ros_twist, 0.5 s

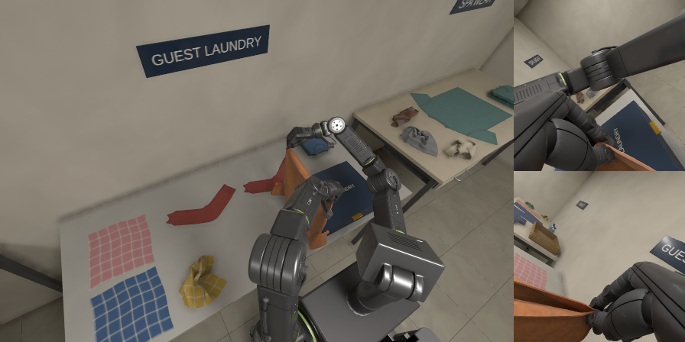R 618 -177 431, 21 45 -87, 37 78 50, 0, tips 15 39 103, 19 46 107, 4 36 104, -11 38 102, -24 40 91. L 334 -174 418, 2 -26 -97, -6 96 -26, 0, tips 12 -33 104, 19 -41 105, 3 -40 106, -11 -38 102, -23 -40 92. Base. Camera 86 314 1116, 54 -34 -77, -49 -87 5

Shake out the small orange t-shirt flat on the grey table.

right_twist: {linear: {x: 0.005, y: 0.136, z: -0.098}, angular: {x: 0.02, y: -0.02, z: -0.14}}
right_gripper: {position: 0.000}
right_thumb: {thumb_x: 0.000, thumb_y: 0.000, thumb_z: 0.003}
right_index: {index_x: 0.000, index_y: 0.000, index_z: 0.000}
right_middle: {middle_x: 0.000, middle_y: 0.000, middle_z: 0.000}
right_ring: {ring_x: 0.000, ring_y: 0.000, ring_z: 0.000}
right_little: {little_x: 0.000, little_y: 0.000, little_z: 0.000}
left_twist: {linear: {x: -0.003, y: 0.122, z: -0.115}, angular: {x: -0.09, y: 0.01, z: -0.13}}
left_gripper: {position: 0.000}
left_thumb: {thumb_x: 0.000, thumb_y: 0.000, thumb_z: 0.000}
left_index: {index_x: 0.000, index_y: 0.000, index_z: 0.000}
left_middle: {middle_x: 0.000, middle_y: 0.000, middle_z: 0.000}
left_ring: {ring_x: 0.000, ring_y: 0.000, ring_z: 0.000}
left_little: {little_x: 0.000, little_y: 0.000, little_z: 0.000}
cmd_vel: {linear: {x: 0.000, y: 0.000}, angular: {z: 0.000}}
